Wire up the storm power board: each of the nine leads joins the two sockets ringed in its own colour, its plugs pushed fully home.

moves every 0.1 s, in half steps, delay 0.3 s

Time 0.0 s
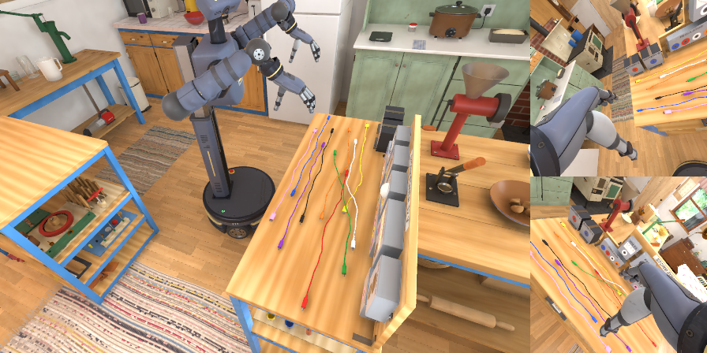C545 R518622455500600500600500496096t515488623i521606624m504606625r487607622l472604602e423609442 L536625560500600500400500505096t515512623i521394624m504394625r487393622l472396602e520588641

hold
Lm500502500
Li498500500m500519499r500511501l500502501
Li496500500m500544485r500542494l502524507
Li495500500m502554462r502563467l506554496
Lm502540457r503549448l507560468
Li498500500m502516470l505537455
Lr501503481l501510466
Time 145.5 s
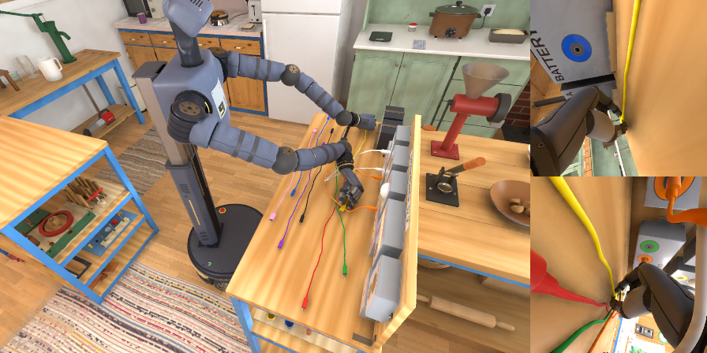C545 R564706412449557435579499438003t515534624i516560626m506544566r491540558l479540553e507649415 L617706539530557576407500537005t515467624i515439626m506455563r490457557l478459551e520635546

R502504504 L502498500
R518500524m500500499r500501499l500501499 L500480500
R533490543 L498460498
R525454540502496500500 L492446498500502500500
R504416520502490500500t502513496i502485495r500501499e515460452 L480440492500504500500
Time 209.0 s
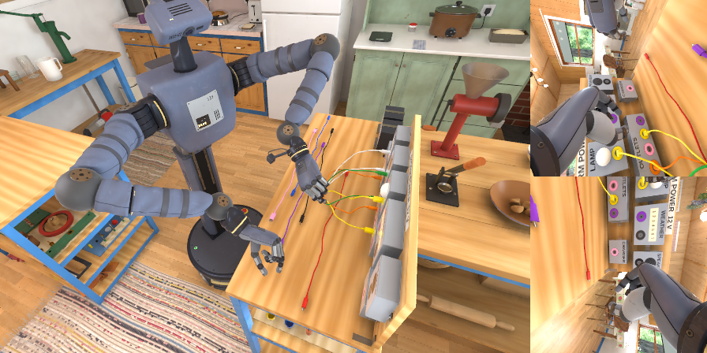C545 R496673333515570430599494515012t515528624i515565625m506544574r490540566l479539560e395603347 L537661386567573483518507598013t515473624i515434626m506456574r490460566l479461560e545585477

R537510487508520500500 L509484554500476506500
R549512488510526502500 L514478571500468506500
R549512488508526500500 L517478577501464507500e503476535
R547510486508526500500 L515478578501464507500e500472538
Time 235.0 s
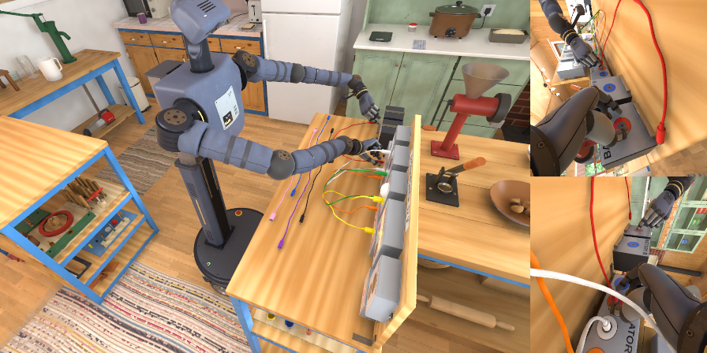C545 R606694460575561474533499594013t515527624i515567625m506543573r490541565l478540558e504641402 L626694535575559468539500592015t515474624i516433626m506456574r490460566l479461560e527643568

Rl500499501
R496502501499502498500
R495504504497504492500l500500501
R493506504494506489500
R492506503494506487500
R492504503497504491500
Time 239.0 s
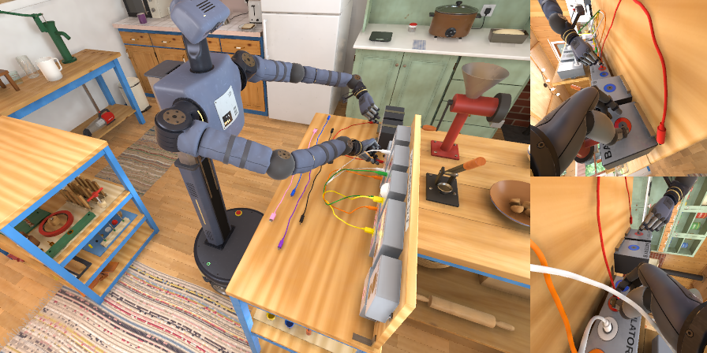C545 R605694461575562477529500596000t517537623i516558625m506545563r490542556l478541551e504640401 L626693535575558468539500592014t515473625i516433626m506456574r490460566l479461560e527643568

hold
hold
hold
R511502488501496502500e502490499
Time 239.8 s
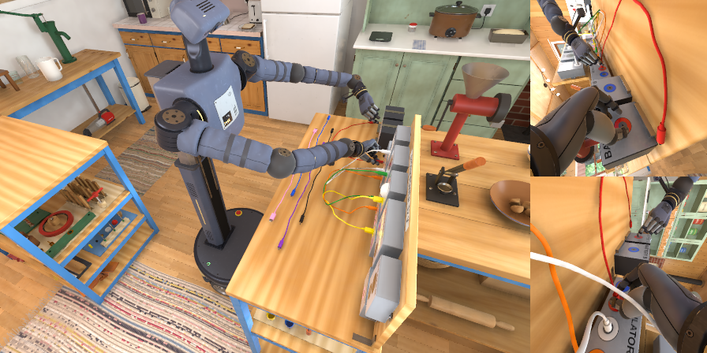C545 R605695460576563482524500597000t518537623i516558625m506545563r490543556l478541551e505638400 L626693535575558468539500592014t515473625i516433626m506456574r490460566l479461560e527643568

Re503494501
Rt500530485
hold
R515504482497500499500
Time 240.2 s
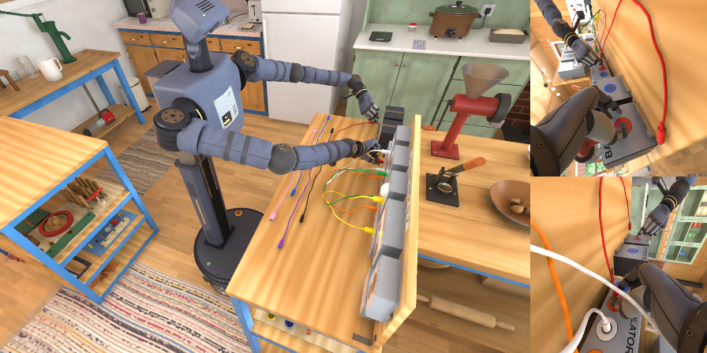C545 R606694460576563484521499598000t520538623i517558625m506545563r490543556l478541551e506635401 L626693535575558468539500592014t515473625i516433626m506456574r490460566l479461560e527643568

R514506480498496501500e503490503
R518502477501494502500e503486503
R518500477500496500500e503488501
hold
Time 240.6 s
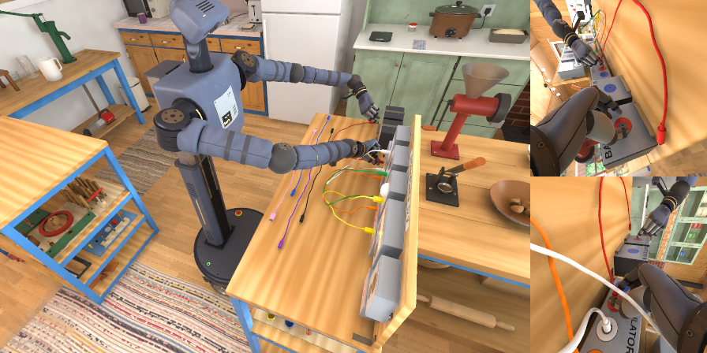C545 R606694460576563485520500598000t520538623i517558625m506545563r490543556l478541551e506635401 L626693535575558468539500592014t515473625i516433626m506456574r490460566l479461560e527643568

hold
hold
R508500487
R504500492e501494496
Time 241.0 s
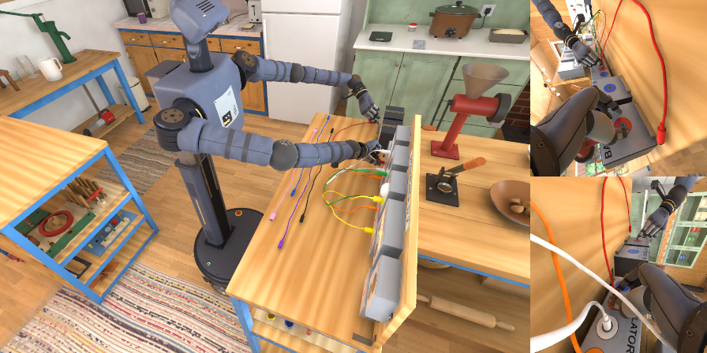C545 R607694460576564488517499599000t521538623i517558625m506545563r490543556l478541551e507632402 L626693535575558468539500592014t515473625i516433626m506456574r490460566l479461560e527643568

R499502498e501496496
R496502499
hold
R498502501t500527487i506470485r500501500
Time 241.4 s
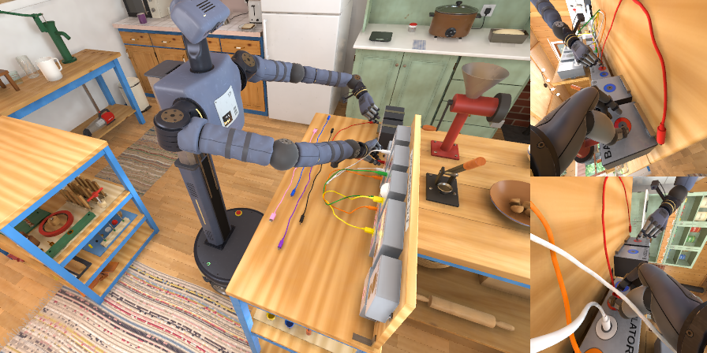C545 R607694460576564487517500599000t520538623i516558625m506545563r490543556l478541551e507631402 L626693535575558468539500592014t515473625i516433626m506456574r490460566l479461560e527643568

Rt499520492i504478490m500501499r500501499l500501499
Rt499512496i503485495
Rm500500499
Rt499513495
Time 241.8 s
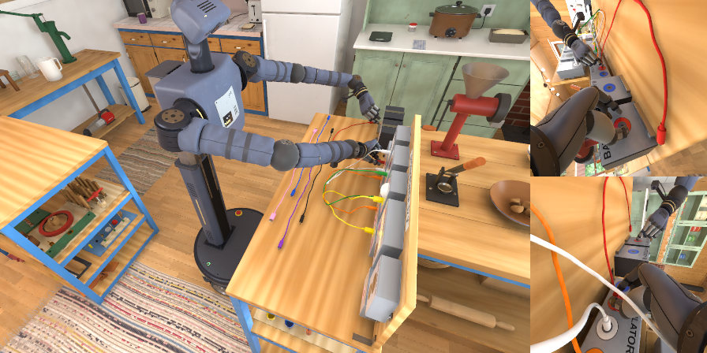C545 R607694460576564486518500598000t519537623i516558625m506545563r490543556l478542551e507631401 L626694535575559468539500592014t515473625i516433626m506456574r490460566l479461560e527643568

Rt499507498i500492497 Lt500499500i499501500
Rt500501500i499500500
Rt500499500i499502500
Rt500498500i500503500
Rt500497499i500503499
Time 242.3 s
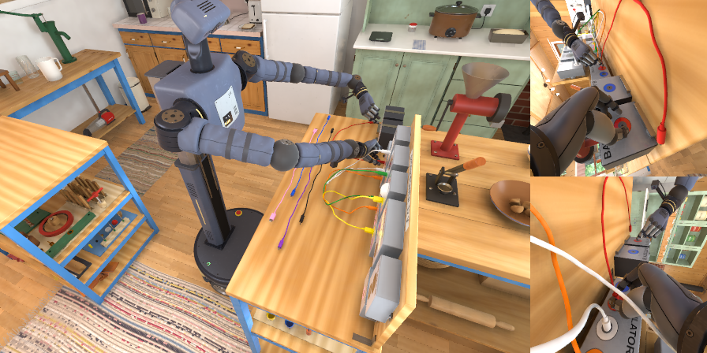C545 R606694460576564486518500598001t519536624i516559625m507545562r490543555l478542550e507631401 L626694535575559468539500592013t515473625i515433626m506456574r490460566l479461560e527643568

Rt499494500i500504500m500500502r500499502l500499502
Rt498495500m500499507r500499503l500499503
Rt497496501i499503500m500499505r500498507l501498506
R492498503m500499507r500499504l501497505 L494498502
R479494507m500501504l501498505 L485496505
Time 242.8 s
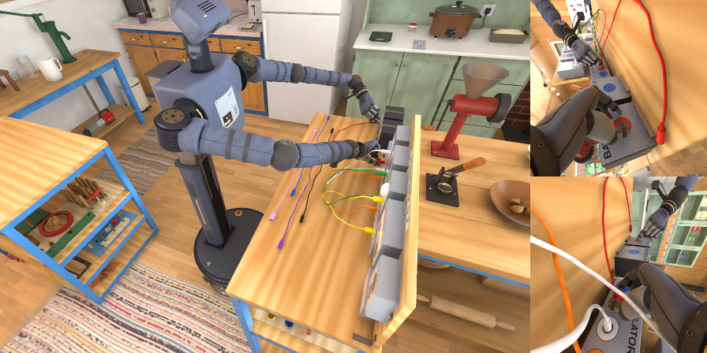C545 R606695460576564486518500598007t518532623i516563625m507545562r490543555l478542550e507632401 L626694535575559468539500592013t515472625i515434626m506456574r490460566l479461560e527643568

R468492511m500501504r500498503l500499504 L476494510
R465488514m500500502l500500502 L472490512
R450476521m499500502r500499503l500500501e477540463 L467482520499496504500e462490538
R435460526r500500502e475538458 L464476529501490510500
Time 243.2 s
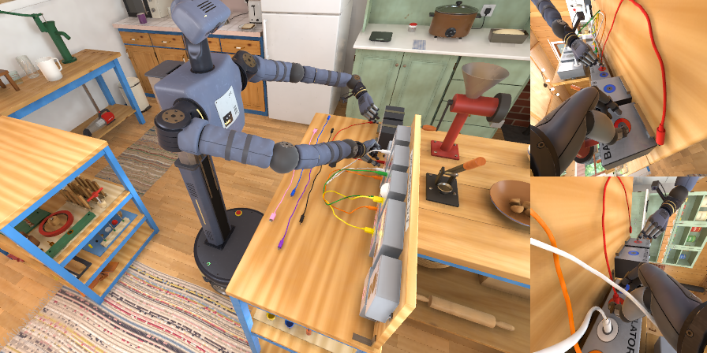C545 R605694461576564486518500598012t516528624i515566625m507544570r490541561l479539557e506633399 L625693535574559468539500592013t515472625i515434626m506456574r490460566l479461560e525643570

R433442525m500500502 L472472531503484514500
R436430524r500501501 L488470527501480516500
R441426524 L502474525501480516500
R443428524 L510478524502480518500
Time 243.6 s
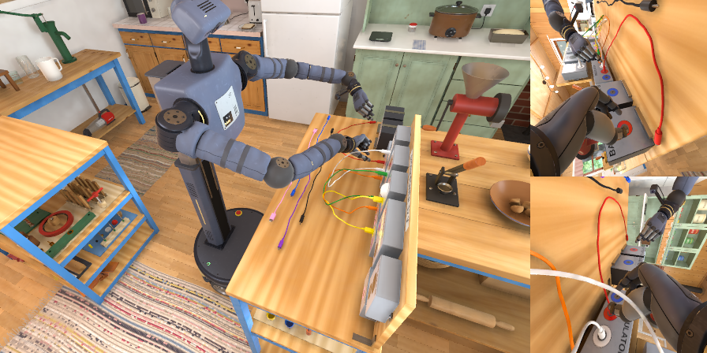C545 R594689465576564487518500598012t516528624i515566625m506544573r490539565l478539559e502641391 L618690540573561471536501593013t515472625i515434626m506456574r490460566l479461560e518640578

R448424522499504498500e507470489 L514482523502478518500
R456420519499510496500e512462498 L516486522502478518500
R468420517498516494500 L520496516502480518500
R479430513498520494500 L525508511501480516500
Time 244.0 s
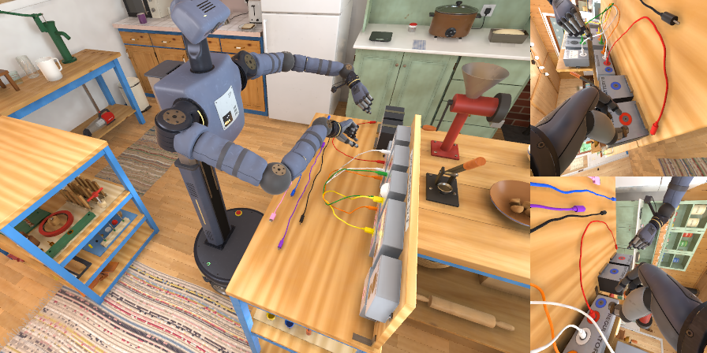C545 R581674470576564487518500598012t516528624i515566625m507544574r490540566l478539559e500639385 L617685546569571483521503598013t515472625i515434626m506456574r490460566l479461560e516634582

R488462508498522494500 L525522504502486512500
R492496507496520493500 L523530499503492508500
R493520504496512495500 L518530496501494504500
R496528501 L513522495
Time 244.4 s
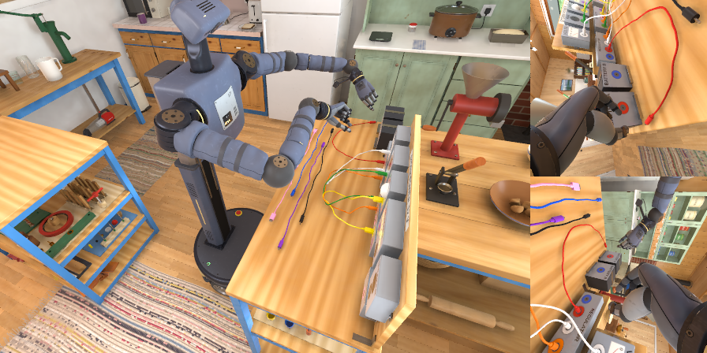C545 R573657474577560478528500596012t516528624i515566625m507544574r490540566l478539559e503632387 L621684550560580494505504600013t515472625i515434626m506456574r490460566l479461560e520633580

R500520500 L507512496
R500508500
hold
hold
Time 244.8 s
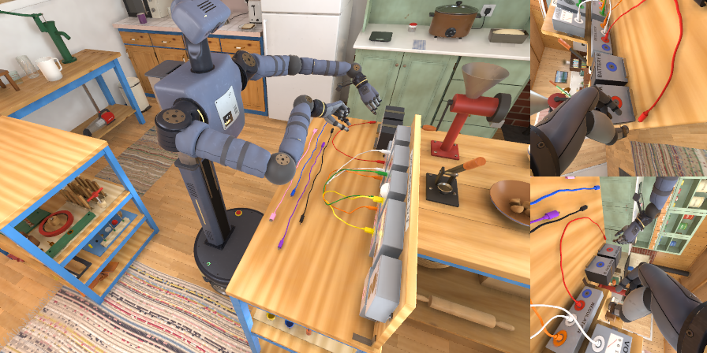C545 R572659474576557469537500593012t516528624i515566625m507544574r490540566l478539559e503635390 L625691550557582497500503600013t515472625i515434626m506456574r490460566l479461560e524637575

L496518499499500485500
L492536496500498470500
L489546493500496464500
L490542495501496466500
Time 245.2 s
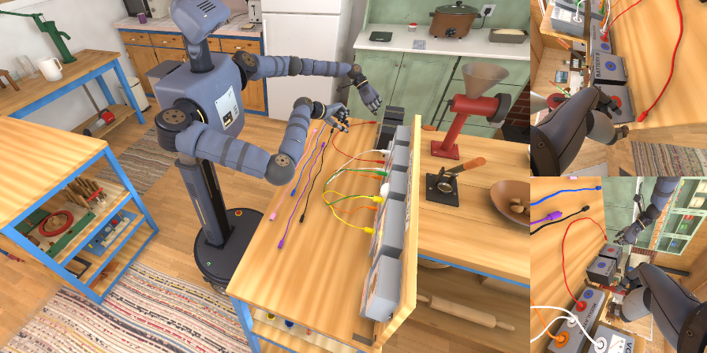C545 R572660474576557469537500593012t516528624i515566625m507544574r490540566l478539559e503636391 L626691550559581497500503600013t515472625i515434626m506456574r490460566l479461560e524637574

L492542496500498470500
L495540498500498477500
L497534497500500487500
L499522498e495528485
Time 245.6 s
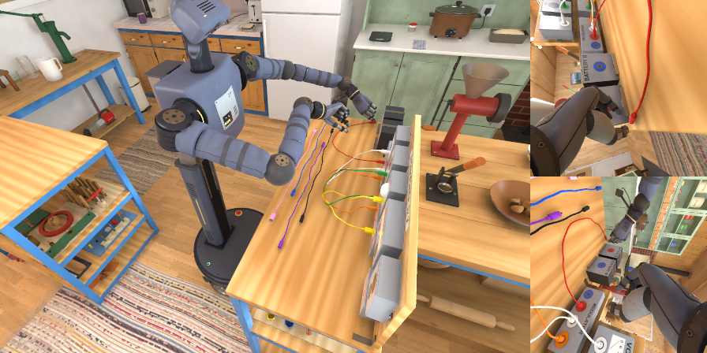C545 R572660474576557469537500593012t516528624i515566625m507544574r490540566l478539559e503636391 L624700549577564499499503600013t515472625i515434626m506456574r490460566l479461560e516643579

L500512500499500498500
hold
Lt502500500
hold
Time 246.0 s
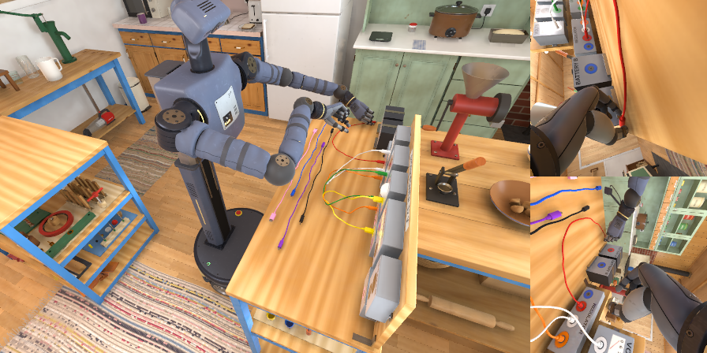C545 R572660474576557469537500593012t516528624i515566625m507544574r490540566l478539559e503636391 L624706548582557499499503600012t514472625i515434626m506456574r490460566l479461560e513651576

Lt503496500i501507499
L500502500t502495500
L500500500t502495500i501507500
Lt502495500i501505500
Lt502495500i501506500
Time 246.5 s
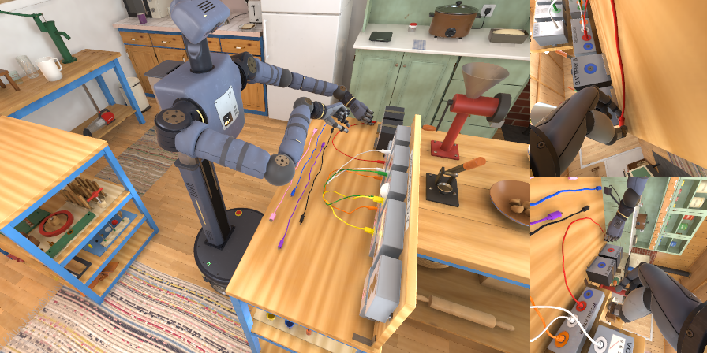C545 R572660474576557469537500593012t516528624i515566625m507544574r490540566l478539559e503636391 L624706549582557499498503600010t513471624i515437626m506456574r490460566l479461560e512652576

Lt501495500i501507500
Lt501497499i501505499
Lt502491497i502510496m500500498r500499498l500499498
Lt502484494i503516493m500500497r500500497l500500497
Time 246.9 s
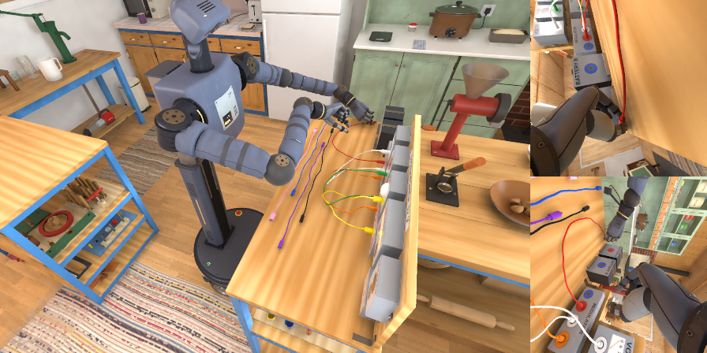C545 R572660474576557469537500593012t516528624i515566625m507544574r490540566l478539559e503636391 L624706549582557499498503600003t514466625i516441626m506456574r490460566l479461560e512652576

Lt502482493i503518492m500500497r500500497l501500497
Li503519492m500500497r500500497l501500497
Lt502483494m500500497r500500497
Lt502485495i503517493m500500497r500500497l500500498
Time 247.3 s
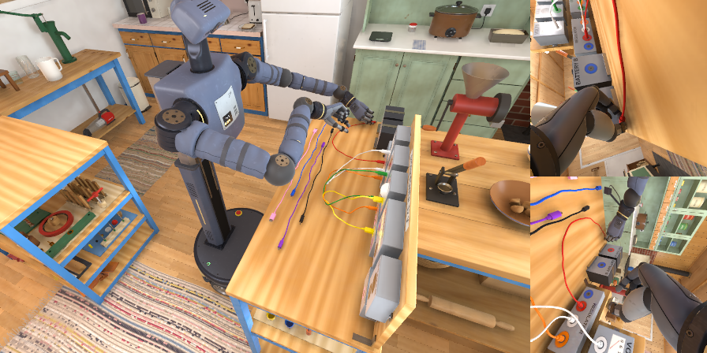C545 R572660474576557469537500593012t516528624i515566625m507544574r490540566l478539559e503636391 L624706549582557499499503600000t515464624i516442626m506456572r490460564l479461557e512652576

R500498500 L498496501t502483495i503519493m500500497r500500497l500500498
R505490502500502500500e506486504 L497472499t502483494m500500497l500500498
R509482508e511470509 L497440497500502500500t502485495i503516494m500500497r500499497l500499498
R510474511500502500500e515456512 L490412495500506500500t502490497i502510496m500500497l500499498
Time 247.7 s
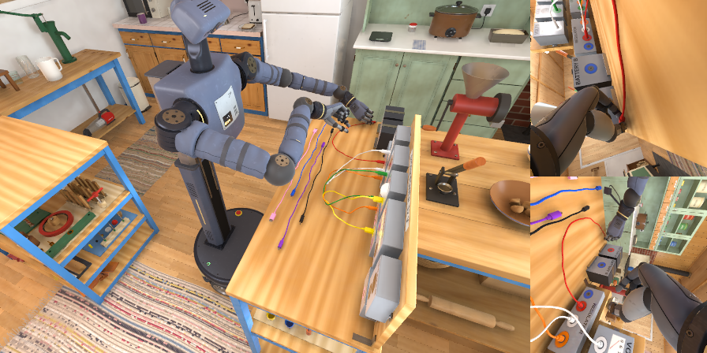C545 R572660474576557469537500593012t516528624i515566625m507544574r490540566l478539559e503636391 L624706549582557499499503600000t514465624i516443626m507456568r490460561l479461554e512652576

R512470511500502500500e513460513 L479400488500510500500t501492498i501509497
R514466510502504499500 L474396486502514499500i501509497m500499498r499499499l500499499
R517464511 L471398482502516499500t501490497
R517464513500502500500e510460518 L471396484500516500500t502488496i502512496r500499499
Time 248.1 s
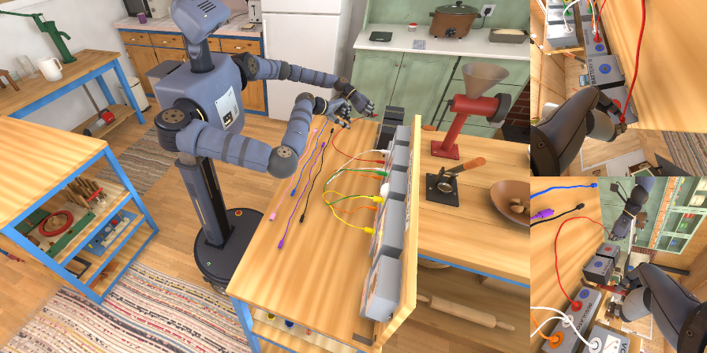C545 R574656476576557468538500592012t516528624i515566625m507544574r490540566l478539559e505630392 L623692548582557497501503600001t514465624i516443626m507456564r490459558l479460552e511645582

R515466514500504500500e510448518 L471398484500516500500t502490497i502510497r500498499l500499500
R513468513 L471398484500516500500t501489496i502512496
R512470511500502500500 L473398484500516500500t501491498i502509497
R511472509500502500500 L475406483500514500500i501509497
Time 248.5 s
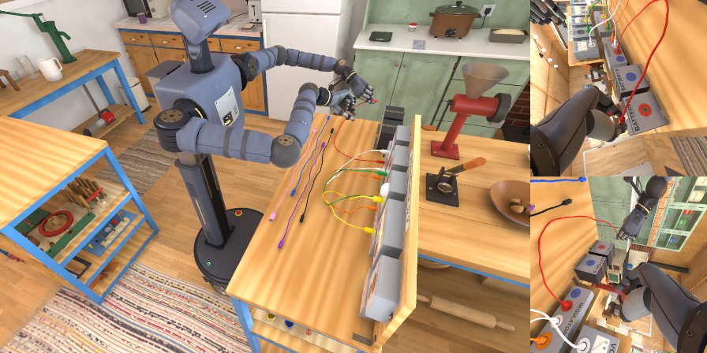C545 R578648479575557467541500591012t516528624i515566625m507544574r490540566l478539559e507623396 L616670544581557489512502599002t514465624i516442626m507455563r490458557l478459551e507629589

R513476506500502500500 L476414485500512500500
R511478507500502500500e503480516 L479428488500512500500t501491497
R507480508e502472512 L485442493500510500500e494482502
Re504482505 L490468497e499504503
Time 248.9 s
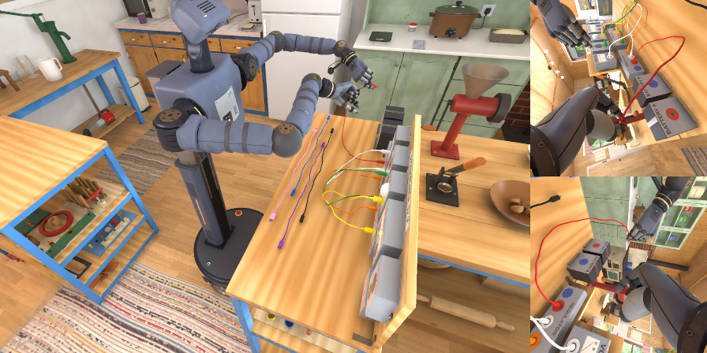C545 R580642481574558465543500591012t516528624i515566625m507544574r490540566l478539559e509617400 L611649540580557480523502597002t514466625i516443626m507455563r490457556l478458551e505614592

R503498501 L497492499e498508501
Le502502499
hold
hold
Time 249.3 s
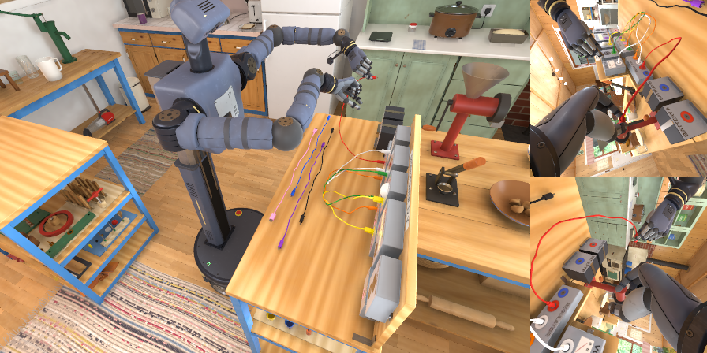C545 R582639482574558465543500590012t516528624i515566625m507544574r490540566l478539559e509613402 L608639539578557476528502596002t514466624i516443626m507455563r490457556l478458551e504608593

L498498501
hold
B500500503
B500500515
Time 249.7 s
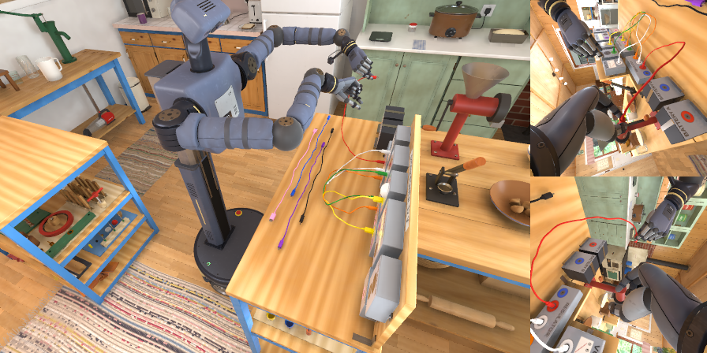C545 R582639482574558465543500590012t516528624i515566625m507544574r490540566l478539559e509613402 L608639538578557476528502596002t514466624i516443626m507455563r490457556l478458551e504608593

B500500531
R497500505 L497500505 B500500540
B500500535
B500500518
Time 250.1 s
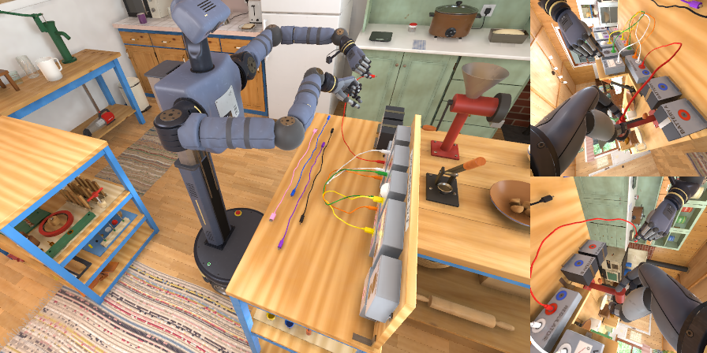C545 R582639486575558467541500591012t516528624i515566625m507544574r490540566l478539559e510613403 L606639543579557478525501597002t514466624i516443626m507455563r490457556l478458551e502608594

R501498494 L503498493
hold
R502500491
L498500500
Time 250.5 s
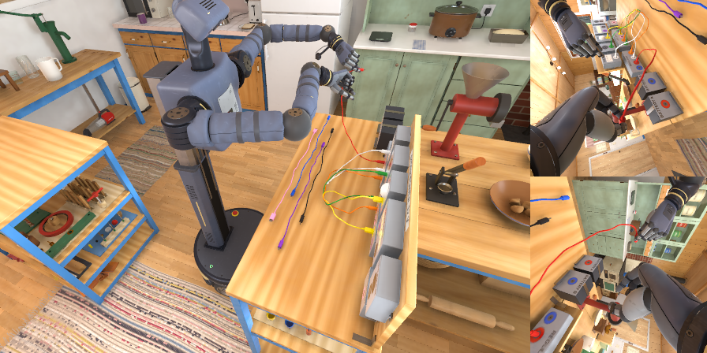C545 R579639500577557473533500594012t516528624i515566625m507544574r490540566l478539559e516613411 L599639559581557485517502598002t514466624i516443626m507455563r490457556l478458551e489607600

hold
hold
hold
hold
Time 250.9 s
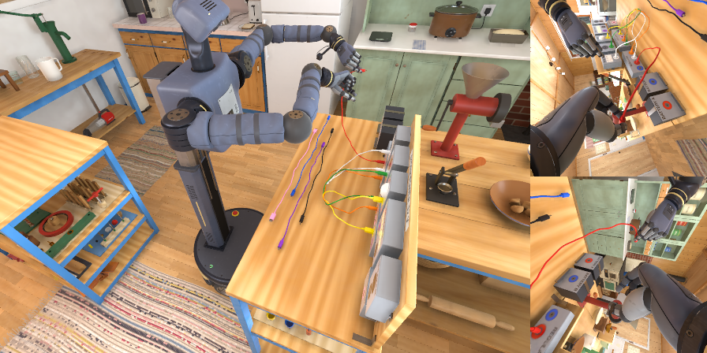C545 R580639498577558473533500594012t516528624i515566625m507544574r490540566l478539559e516613411 L600639557581557484518502598002t514466624i516443626m507455563r490457556l478458551e490608600

R500502498 L500502498
R498512500e500514500 L498512500e500514500
R498528502e500530500 L498528500e500530500
R500544500e500542500 L500544500e500542500
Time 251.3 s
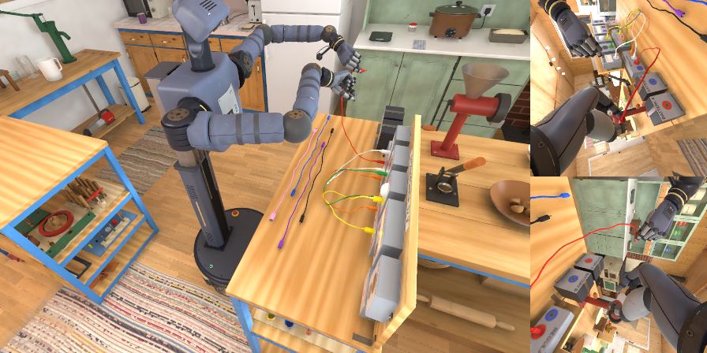C545 R580639498577558473533500594012t516528624i515566625m507544574r490540566l478539559e516613411 L600639557581557484518502598002t514466624i516443626m507455563r490457556l478458551e490608600

R502552500e500548500 L502552500e500544500
R502554498e500550500 L500554500e500546500
R500548500e500548500 L500548500e500544500
R498540500e500542500 L500538500e500540500
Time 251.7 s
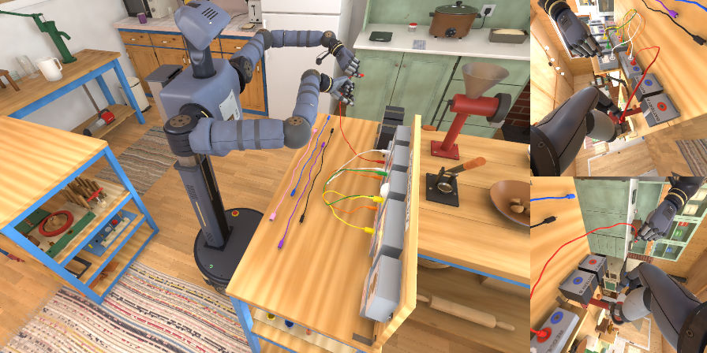C545 R580646498577558473533500594012t516528624i515566625m507544574r490540566l478539559e516618411 L600646557581557484518502598002t514466624i516443626m507455563r490457556l478458551e490613600

R498536500e500538500 L500534498e500538500
R500536498e500536500 L500534498e500538500
R500534498e500536500 L500536498e500536500
R500532500e500534500 L498534500e500534500
